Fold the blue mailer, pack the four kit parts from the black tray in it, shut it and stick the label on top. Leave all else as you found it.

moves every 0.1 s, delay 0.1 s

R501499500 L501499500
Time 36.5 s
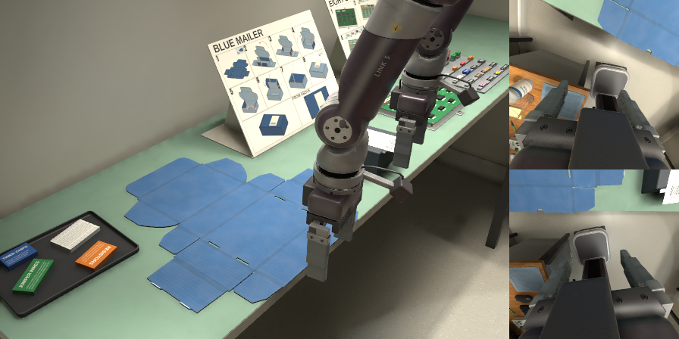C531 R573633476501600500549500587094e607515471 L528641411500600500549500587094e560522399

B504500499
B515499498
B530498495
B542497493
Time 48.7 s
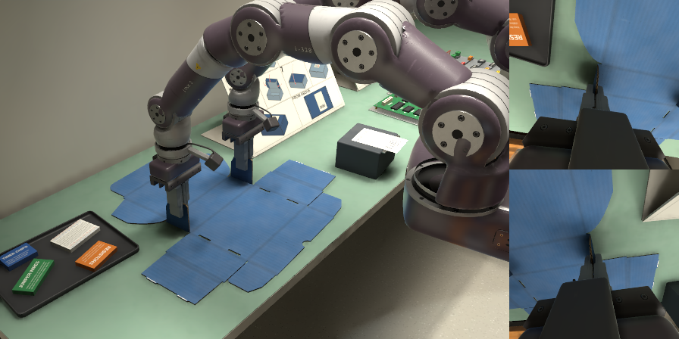C531 R493668522501600500558500582006e544563506 L461667476500600500557500582006e505563447

R489499509500497501500 L495498505500496501500
R495499504 L497499502
hold
L501499499501499500500
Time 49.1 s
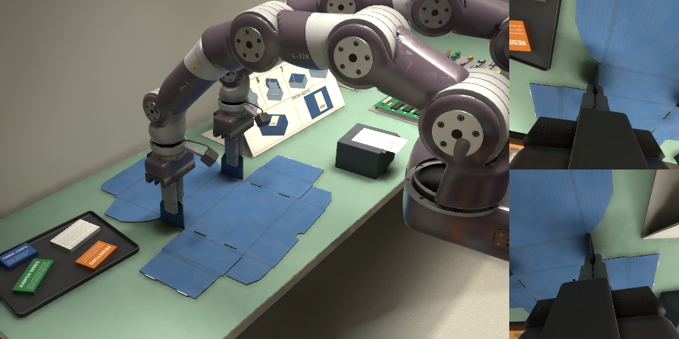C531 R489668525500600499554500584006e543569508 L458667478499600500553501585006e504566448

hold
hold
R501499500500500500534 L501499500499499500534
hold
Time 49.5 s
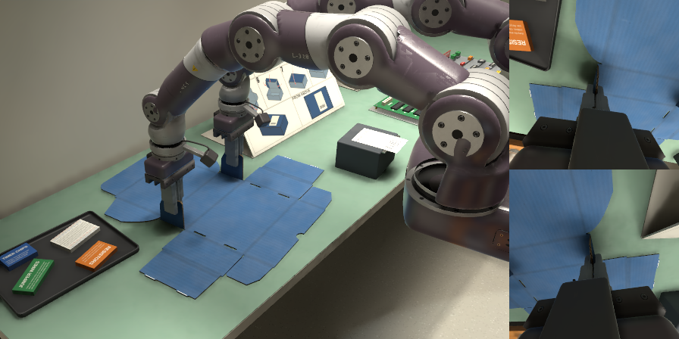C531 R489668525500600500554500584007e543569508 L458667478500600500553500585006e504566448

hold
hold
R503498499 L503499498501500500500
R510497494498500502500 L511497493503500499500
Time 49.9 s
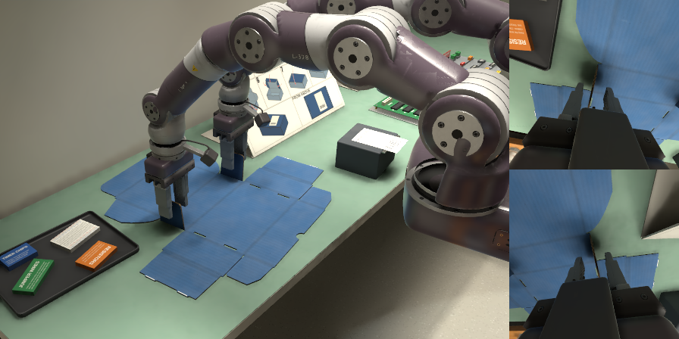C531 R489668525500600500554500584040e543569508 L458667478500600500552500585040e504567448

R521497490495500504500 L519496486505500497500
R535496492493500505500 L523495474507500495500
R546496499492500504500 L521496461508500495500
R548499514 L509499452
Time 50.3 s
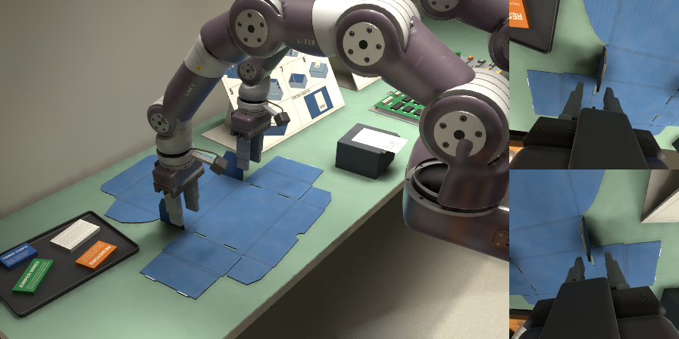C531 R500667522494599492554510584040e546559510 L466666469505600508552491585040e505559443

R545502527499500500500 L496502448
R543504533501500499500 L490504447499500500500
R543504533 L489503448498500500500
R536503527501500499500 L492502457
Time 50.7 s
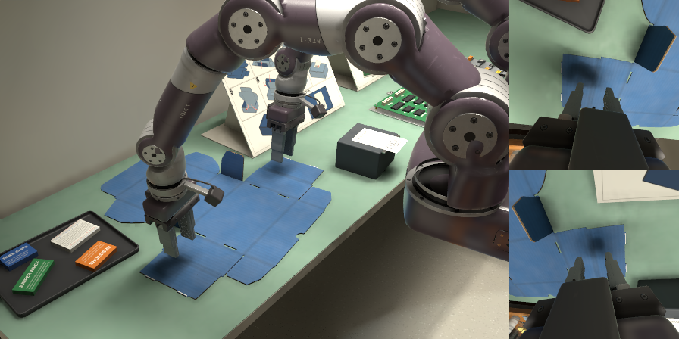C531 R519668533493599490554512583040e554552519 L464667447505599511552488585040e501555429

R526502518 L496501470498500501500
R514501509501500499500 L498500484
hold
hold
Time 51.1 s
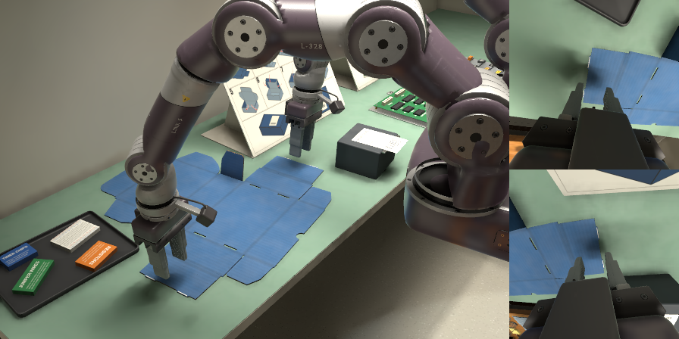C531 R529669540494599491554511583040e560550526 L462668436505599509552490585040e499555421

L501500500
hold
R501499500
R501500500 L501500500
R500506500 L500505501500501500500
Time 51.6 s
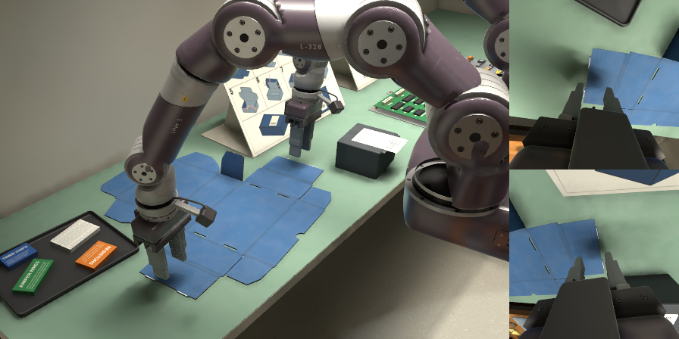C531 R528669540494599491554511583040e560550526 L462668436505600509552490585040e499555421

R499512499 L500512501
R499516498500500499500 L500516501500501500500
R499517498 L500517501
R500514498 L501514501501501500500
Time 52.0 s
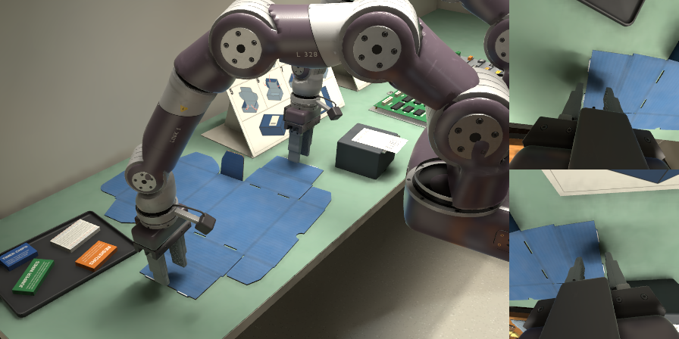C531 R528674540495599491554510583040e558555526 L461673436505599508553490584040e498559422

R501509499 L502509501
R501504499 L502504500500500500500
hold
hold
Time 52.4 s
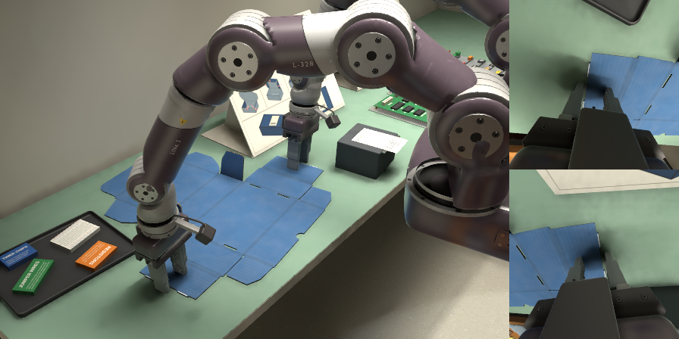C531 R527678539495600492554510583040e557558526 L461677436505599509554490584040e497563422

R499502497 L503501503
R498501494 L505500506
R497501493 L505500507
R497500494 L504499505
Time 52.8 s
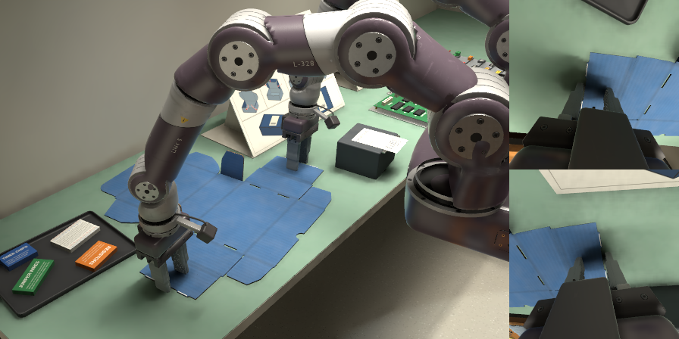C531 R527678538495600492554509583041e556558525 L462677437505600508554490584041e497563423

R498496495 L503495503
R498491495 L503490503
R498483494497500502500 L505484504503500498500
R497478492495500504500 L508479507504500497500
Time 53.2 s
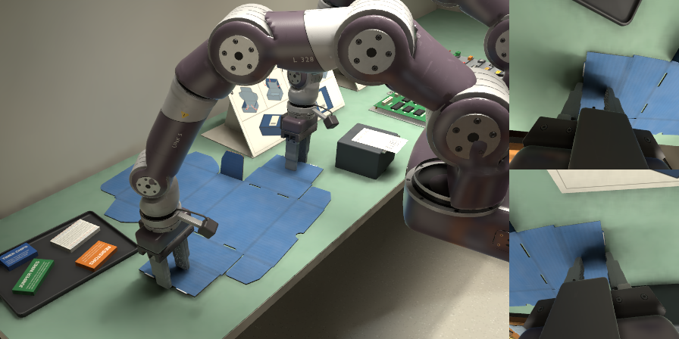C531 R526677537496600492554509584043e556557524 L462675439505600508554491584042e498561424

R494477489494500504500 L510478510506500496500
R494482488494500504500 L510483511507500495500
R499500496495500503500 L505501502
R505518506 L499519493
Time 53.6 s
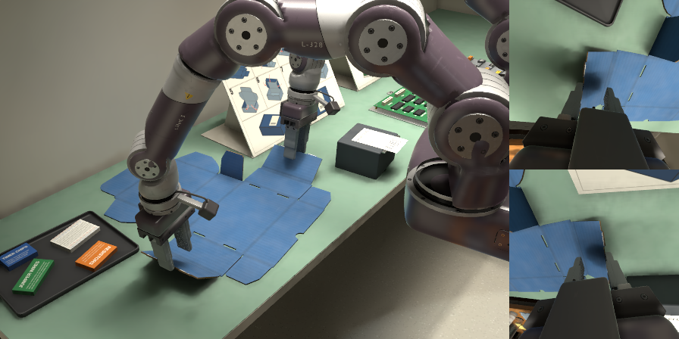C531 R525667535491599487554516583042e559550523 L464666441508599514553484583042e500554423

R508517511497500501500 L496518489502500497500
R507505510497500502500 L496506490503500497500
R506498507 L497498492
hold
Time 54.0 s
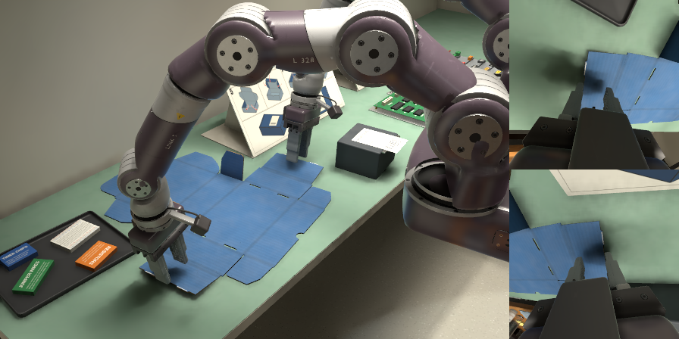C531 R527673539489598483553520583040e560554528 L462672437512598517553480583040e497560419

hold
hold
hold
hold
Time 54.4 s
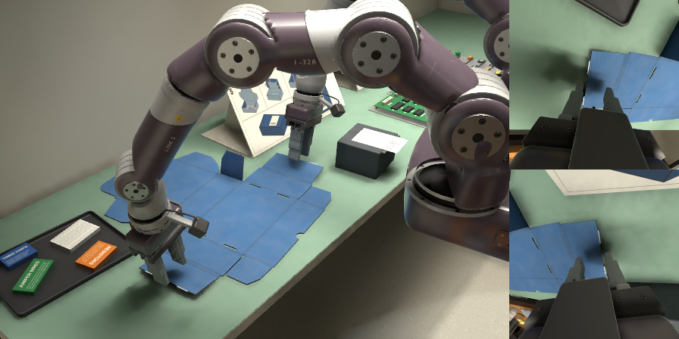C531 R528672539489598483553520582040e561554529 L461671436512598518552479583040e497560418

R501504499499500500500 L501504501
R500508498 L502509502
R499510497 L502511503
R499509497499500501500 L501509503501500501500
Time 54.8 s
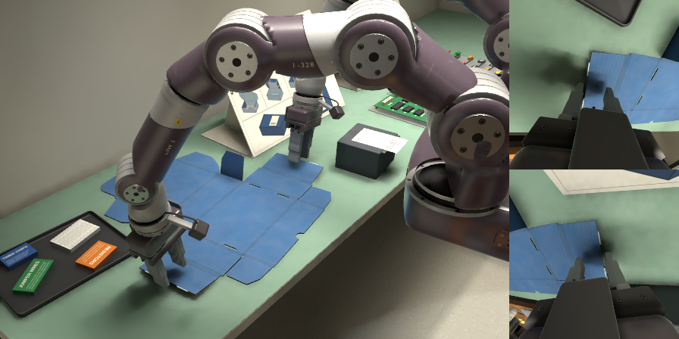C531 R527674539489598482553521582040e560556529 L462673437512598518552479583040e496562419

R499505496 L503505505
R498500494 L505500506
R498493495499500501500 L506495506501501499500
R498488495498500502500 L506490506502501498500
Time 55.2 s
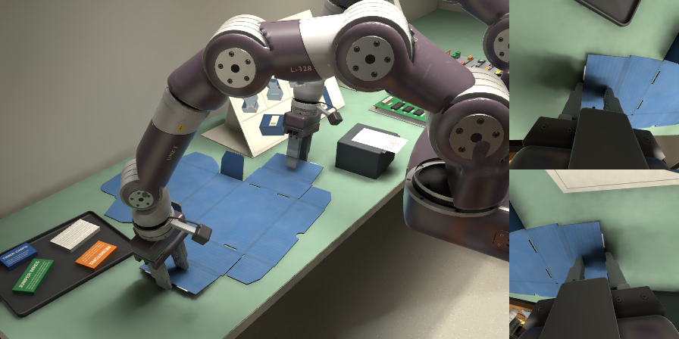C531 R526677537488598481553522582042e559559529 L462676439511598518553479582041e496564420

R497485493497500502500 L507486508503500497500
R495484491496500502500 L508484509504500497500
R494486489 L510485511
R493486488 L511484513503501498500
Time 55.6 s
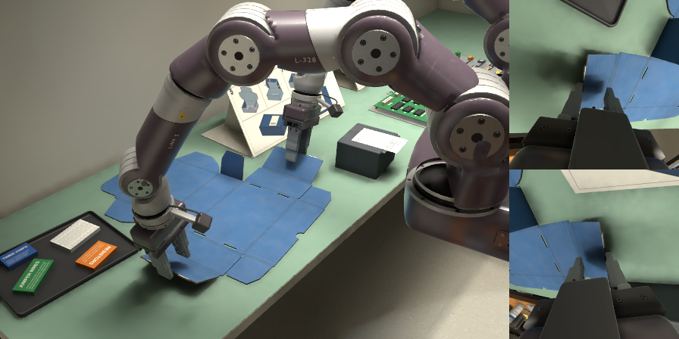C531 R525671535486597478552526581041e560554528 L463670441513597521552475582041e498559420

R490481483498500501500 L513480517
R487475477 L515475521501500499500
R486473474 L517474523
R486475474 L517476524
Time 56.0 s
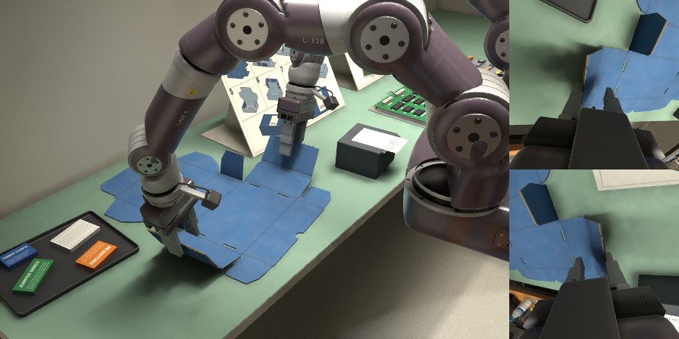C531 R521663529486596477552527581041e560547522 L468662448514596523552473581040e501551423

R487481476 L515481522
R490487482 L512487516
R498497497500500500500 L504497503
R507507511 L494507490500500500500
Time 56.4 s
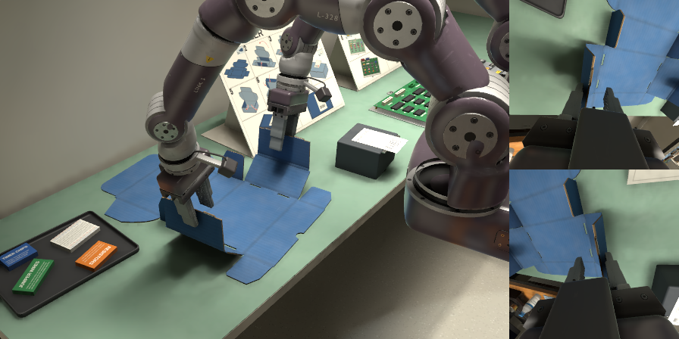C531 R515654519486596477552527581041e559541515 L474653457514596523552473581040e507544428

R514514521501500500500 L487514479499500500500
R519516528 L483516471498500501500
R525514532504500498500 L482514464496500503500
R532511530508500495500 L486510459493500505500
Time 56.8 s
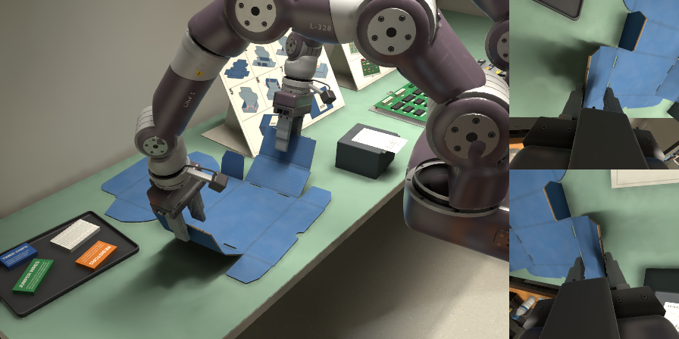C531 R520660527486596478552526581040e560545521 L469659449514597522552474581040e503549424

R539507510508500495500 L506506461493500505500
R543503488507500496500 L529503466494500505500
R542502473505500497500 L543501474495500504500
R535503465503500498500 L546502483496500502500
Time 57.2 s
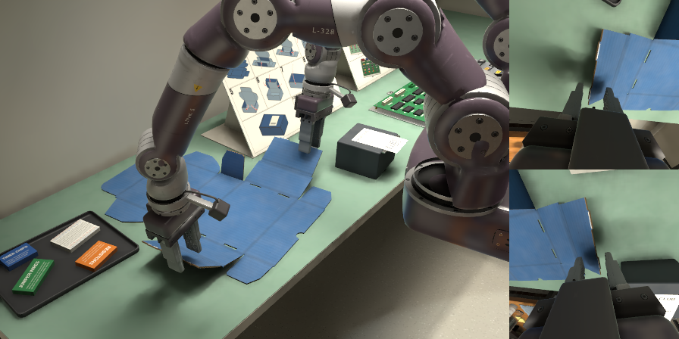C531 R535663532492599488554515583040e564542522 L471662433508599513553485583040e504547418

R515508461502500498500e492500477 L542508503
R495513459e481507474 L536513522
R488513466 L525512526499501500500
R490508477 L517508519
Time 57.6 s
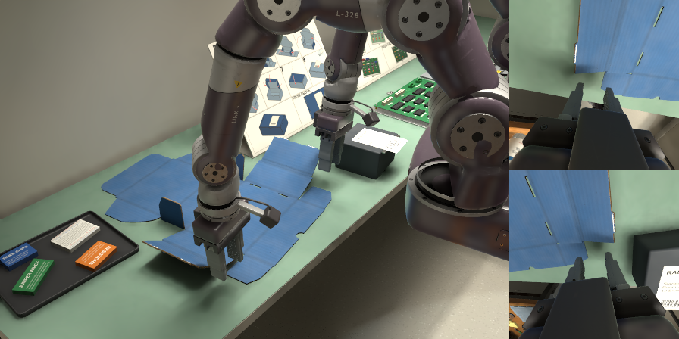C531 R543667515495599491554510584040e562542512 L489666433506599509553489584040e509544422

R495502488 L509503510
hold
hold
R500500500
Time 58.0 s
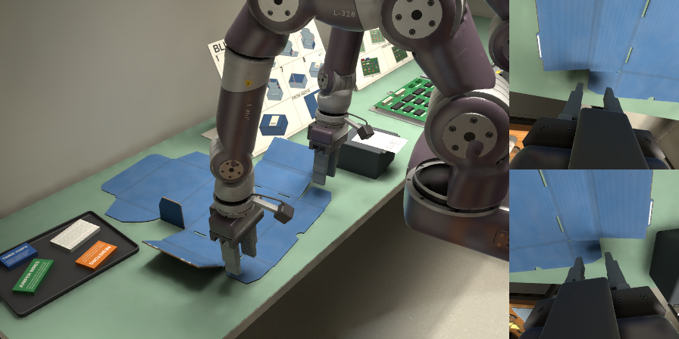C531 R540669509495599491554510584040e559544508 L493668439506599509554490583040e511545426

L501499500
hold
R501500500 L501500500
R501506500 L501506501500499501500
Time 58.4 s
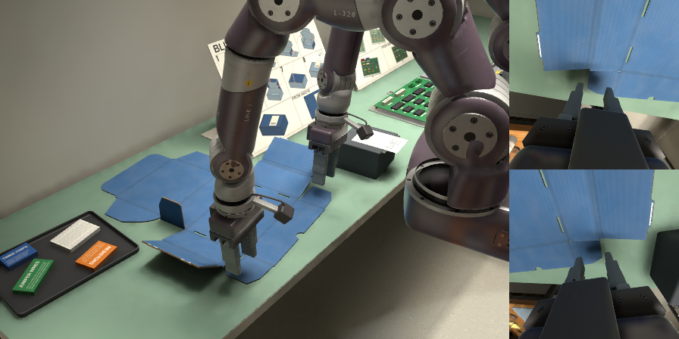C531 R539669509495599491554510584040e559544508 L493668439506599509554489583040e511545426

R501512499500500501500 L502512502
R500516499 L503516502500499500500
R499517500 L503517501
R500514500 L502514501
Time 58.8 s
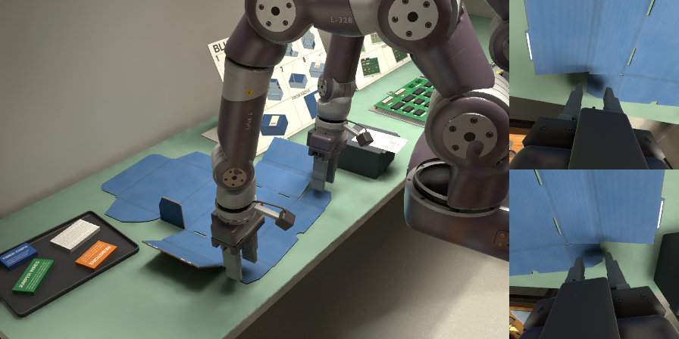C531 R539674509494599491554511584040e559549508 L494673439505599509553490584040e510549427

R501510499 L501509501
L501504500
R501503499
hold
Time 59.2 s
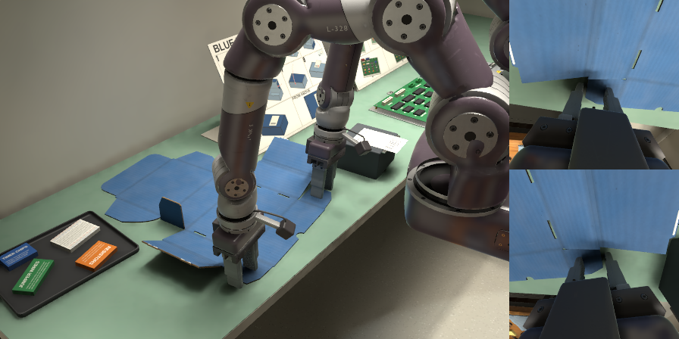C531 R539678509494599491554510584040e558553508 L494677440505600509553490584040e509553428

hold
R499502496 L503501503
R497501493 L505501506
R496501492 L505500506
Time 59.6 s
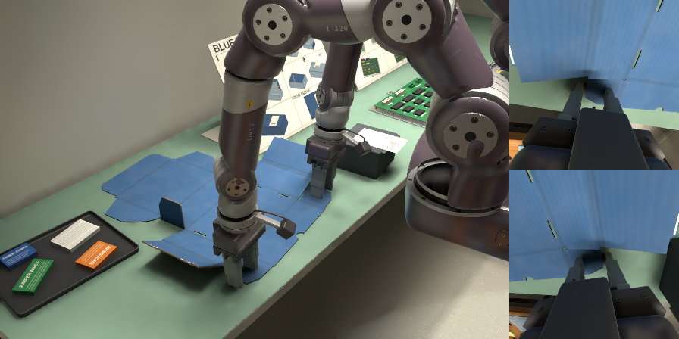C531 R539678509494600492554510584042e557552508 L494677440505600508553491584040e509553428

R496499495 L503500505
R497496497 L502496504
R497491497 L503491504
R497486496497500503500 L504487504503500498500
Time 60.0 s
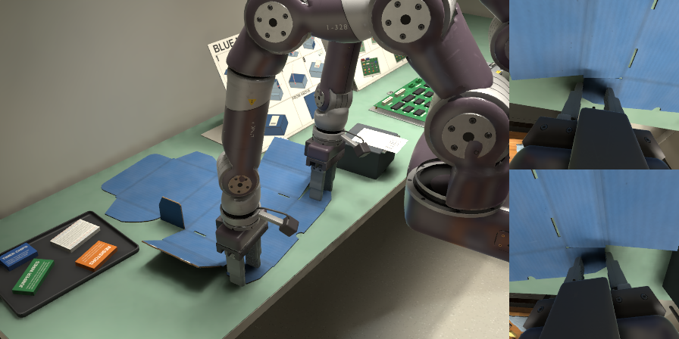C531 R538678507495600492554509584042e556552506 L495677441504600508553491585042e510552430

R497483494495500504500 L505485505505500497500
R496482493494500504500 L507483507506500496500
R495485492493500504500 L507485507507500495500
R497498497 L504498502
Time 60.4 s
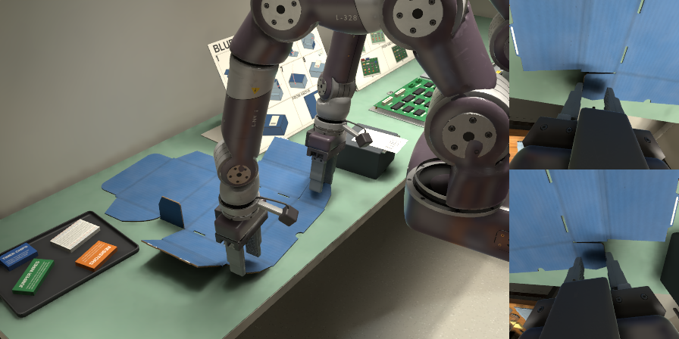C531 R538671506492599488554514583042e561547506 L495670443506599512553486584042e512547428

R501509503 L500510497
R504509507497500502500 L497510493502500498500
R505502509 L496503491503500498500
R505498507 L498498493
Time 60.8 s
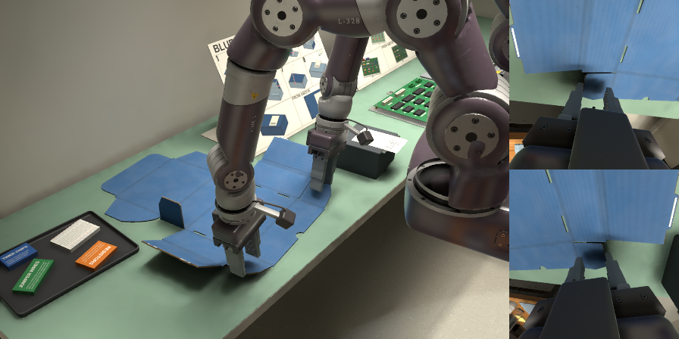C531 R538673507489598484553519583040e564549508 L495672441510598516552481583040e511550425

hold
R502499500 L501499499
hold
hold
